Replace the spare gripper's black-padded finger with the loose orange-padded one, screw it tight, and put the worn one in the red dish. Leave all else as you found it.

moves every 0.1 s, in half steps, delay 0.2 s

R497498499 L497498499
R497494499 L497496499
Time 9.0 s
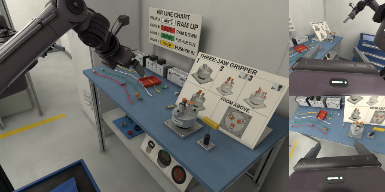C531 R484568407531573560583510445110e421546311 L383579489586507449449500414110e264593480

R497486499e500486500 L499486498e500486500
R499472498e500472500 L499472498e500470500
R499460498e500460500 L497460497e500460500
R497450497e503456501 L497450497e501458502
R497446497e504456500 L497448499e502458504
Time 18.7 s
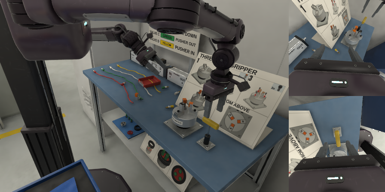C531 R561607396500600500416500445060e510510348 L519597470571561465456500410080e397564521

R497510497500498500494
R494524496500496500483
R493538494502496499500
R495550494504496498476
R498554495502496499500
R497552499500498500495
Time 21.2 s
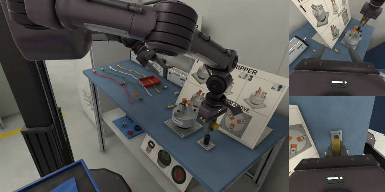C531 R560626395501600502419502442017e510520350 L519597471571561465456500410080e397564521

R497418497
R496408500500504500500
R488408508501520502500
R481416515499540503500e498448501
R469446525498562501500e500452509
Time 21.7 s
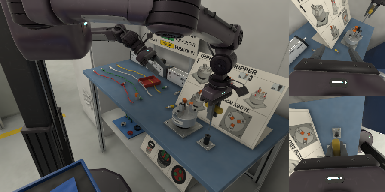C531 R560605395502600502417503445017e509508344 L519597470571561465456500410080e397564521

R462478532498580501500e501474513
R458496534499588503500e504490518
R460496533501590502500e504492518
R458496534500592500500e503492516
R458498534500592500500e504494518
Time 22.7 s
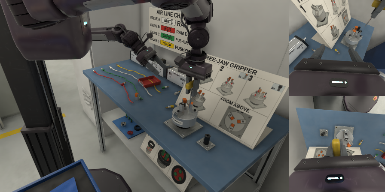C531 R540595413500600499443501582017e510499351 L519597470571561465456500410080e398564521

R474518520500556500500
R484524509502532499500
R494524501
R497522497
R498518496
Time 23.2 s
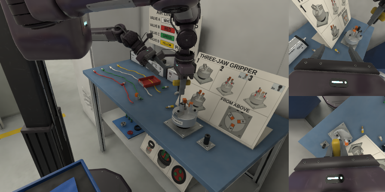C531 R534599419500600500491500600017e511502354 L519597471571561465456500410080e398564521

R499510498
R497504499
hold
hold
hold
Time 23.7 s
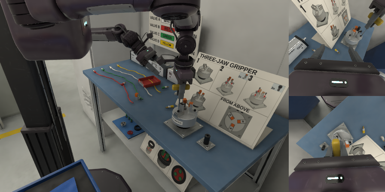C531 R534603419500600500492500600017e511505355 L519597470571561465456500410080e398564521

R498500496
R498502496
hold
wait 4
R497502499
R498506501502500499500
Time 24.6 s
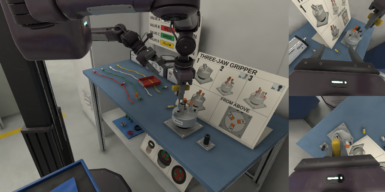C531 R534604419500600500491500600017e511505354 L519597470571561465456500410080e398564521

R498508501
R499510498502494499500
R497506499500456500500
R497504499500414500500e501476517
R497504499500396500500
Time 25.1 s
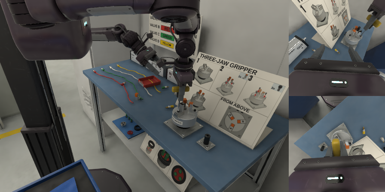C531 R534605419500600501478499597017e511505355 L519597470571561465456500410080e398564521

R497504499500392500500
R497504497500392500500
R497504497500392500500e497472519
R497504497500394500500 L499498498
R497504497500394500500e495470524
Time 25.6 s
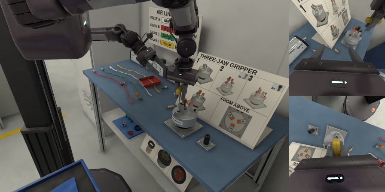C531 R534605419499600500406499533017e511497359 L519597470571561465456500410080e398564521

R497504497500392500500e498484514
R497504497500392500500
R497504497500392500500e501500506
R497504497500392500500e502506504
R497504497500394500500e501504502
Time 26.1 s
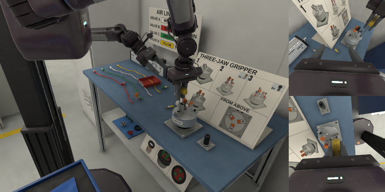C531 R534605419499600499422499437017e510493363 L519597470571561465456500410080e398564521

R497504497500392500500e501504502
R497504497500392500500e502506499
R497504497500394500500
R498504496500392500500e501502502
R498504496500392500500e502512495
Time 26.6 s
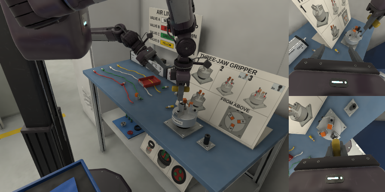C531 R534605419500600499512499401017e510492363 L519597470571561465456500410080e398564521

R498504496500394500500e501506497
R498504496500392500500e501504502
R499504498500392500500e501502502
R499504498500394500500e501502502
R499504498500392500500e501506497
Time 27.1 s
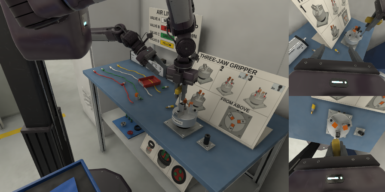C531 R534605419501600500591499458017e510492362 L519597470571561465456500410080e398564521

R497504499502392499500e501504497
R497504499502394499500e501504497
R497502499500400500500e501502502
R497496499500440500500e500502496
R497488499502492499500
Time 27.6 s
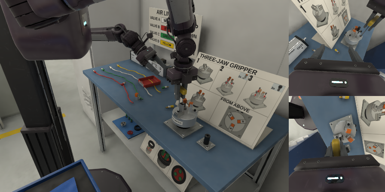C531 R534605419501600500585499553017e510492362 L519597470571561465456500410080e398564521

R497486499502546499500
R497490499500584500500
R496498495500600500500
R498500496500602500500
R498500496500602500500
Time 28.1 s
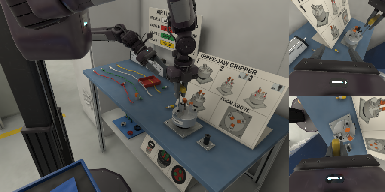C531 R534603419501600500600499510017e511496358 L519597470571561465456500410080e398564521

R498500496500604500500e503524497
R498500496500604500500
R497498499500602500500
R497498499499602498500
R497500497500604500500e501518497
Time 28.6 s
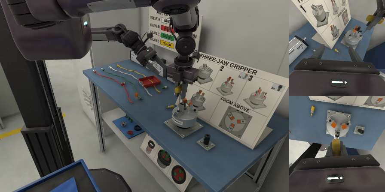C531 R534603419501600500563499422017e511504356 L519597470571561465456500410080e398564521

R497500497500604500500e501502502
R497498499500602500500e501498506
R497498499500602500500e501498502
R497498499500604500500e501500502
R498498496500604500500e500500504
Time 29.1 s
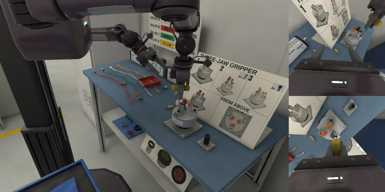C531 R533604419500600499479499402017e511506356 L519597470571561465456500410080e398564521

R497498499500602500500e501504497
R497498499500602500500e500498500
R499500498500604500500
R497498499500604500500e500504500
R497498497500604500500e500500500
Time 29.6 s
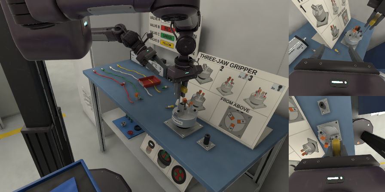C531 R534604419499600500407499463017e511505355 L519597470571561465456500410080e398564521

R497498497500604500500e500502500
R497500499500604500500e501504497
R499500498500602500500e501506497
R499498498500602500500e500504500
R498498496500604500500e500508496
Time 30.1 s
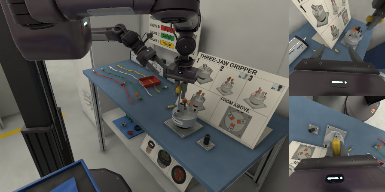C531 R533604419499600500419499558017e511506355 L519597470571561465456500410080e398564521

R497498497502598499500
R497498499502570499500
R499500498500540500500
R498500496500518500500
R497498499
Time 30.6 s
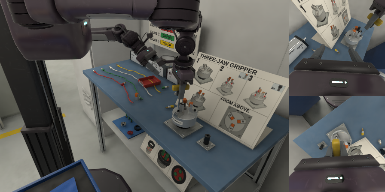C531 R534603419500600501487499599017e511510353 L519597470571561465456500410080e398564521

hold
R497498499500500500500
hold
R499500498
R499504498
R497508497
R497510497499494498500
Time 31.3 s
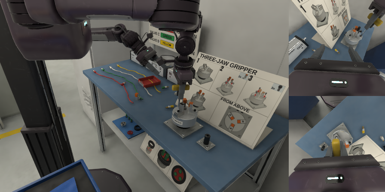C531 R534604419500600501492499600017e511511353 L519597470571561465456500410080e398564521

R497508499500456500500e504488509
R497504499500414500500e502474514
R497504499500396500500
R497504499500394500500
R497504499500394500500
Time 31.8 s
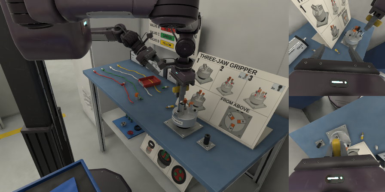C531 R534605419500600501460499592017e511508354 L519597470571561465456500410080e398564521

R497504499500392500500e499472513
R497504497500392500500
R497504497500392500500
R497504497500392500500e497470519
R497504497500394500500
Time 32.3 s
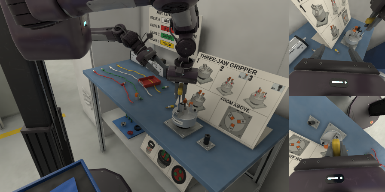C531 R534605419499600500400499504017e511500358 L519597470571561465456500410080e398565521

R497504497499394498500
R498504496499392498500
R498504496500392500500e499490512
R498504496500394500500e501502502
R498504496500394500500e501502502
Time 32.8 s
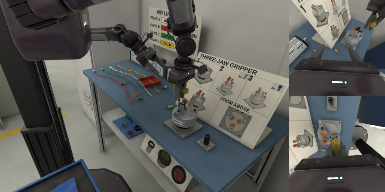C531 R533605419500600500444500417017e510493363 L519597470571561465456500410080e398565521

R498504496500392500500e500500500
R498502496500392500500e501502502
R499502498502394499500e501504502
R499502498502394499500e501504502
R499504498502392499500e501506497
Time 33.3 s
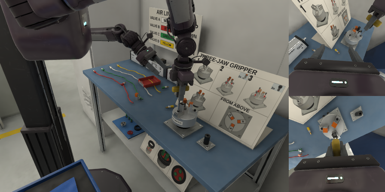C531 R534605419500600499540499408017e510492363 L519597470571561465456500410080e398564521

R499502498502392499500e501502502
R499502498500392500500e501502502
R499502498499392498500e500500500
R499502498502394499500e500502500
R499502498502394499500e501506497
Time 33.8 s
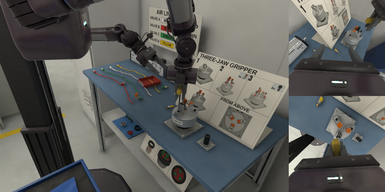C531 R534605419500600500599500486017e510492363 L519597470571561465456500410080e398564521

R497502499502402499500
R497494499500442500500
R497488499500492500500
R497488499500544500500
R497492497500584500500
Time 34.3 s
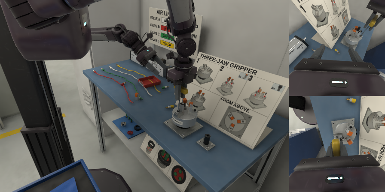C531 R534605419500600500582500557017e510491363 L519597470571561465456500410080e398565521

R498498495500600500500
R498500496500602500500
R499500498500604500500
R499498498499604498500
R497498497499602498500e502520490
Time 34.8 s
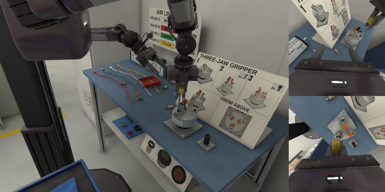C531 R534603419500600500598500478017e511498358 L519597470571561465456500410080e398565521

R497498497500602500500
R497500497500604500500
R497500499500604500500e502524495
R499500498500602500500
R498498496500602500500e500506500
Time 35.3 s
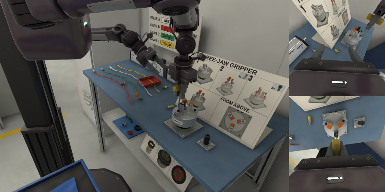C531 R533603419500600499535499406017e511505355 L519597470571561465456500410080e398564521

R497498497500604500500e500502500
R497498499500604500500e501498502
R497498499500604500500e501500502
R497498499499602498500e501498502
R497500499500602500500e500504500
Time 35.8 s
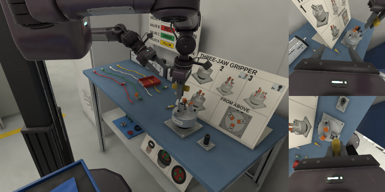C531 R534603419499600500441499419017e511506355 L519597470571561465456500410080e397564521

R499498498500604500500e501502497
R499498498500604500500e501502497
R497498499500602500500e501498502
R497500497500602500500e500502504
R499498498500604500500e500508500
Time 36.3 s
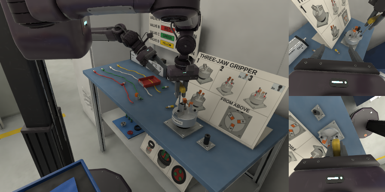C531 R534603419500600500400500505017e511506355 L519597470571561465456500410080e398564521

R497498499500604500500e501502497
R497498497500604500500
R497500497500604500500e500518496
R498500496502598499500
R499498498502570499500
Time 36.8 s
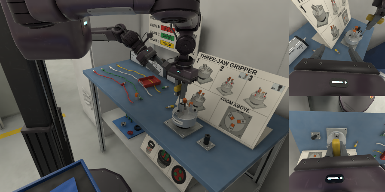C531 R533603419500600500449500586017e511508354 L519597470571561465456500410080e398564521

R497498499500540500500
R499498498500518500500
hold
hold
R497500497500500500500
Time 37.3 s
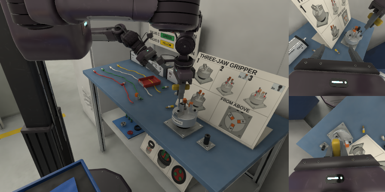C531 R534603419500600501494499600017e511511353 L519597470571561465456500410080e398565521

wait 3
R497502497
R497508497
R498510496500494500500
R497506497500456500500e501486508
R497502497500414500500
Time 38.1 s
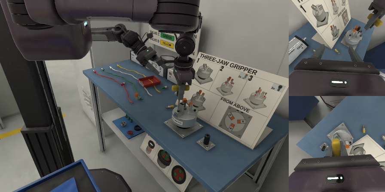C531 R534605419500600501493499600017e511512353 L519597470571561465456500410080e398565521

R497502499498396501500
R497502499498394501500
R497502497500394500500e500472515
R497502497500394500500
R497502497499392498500
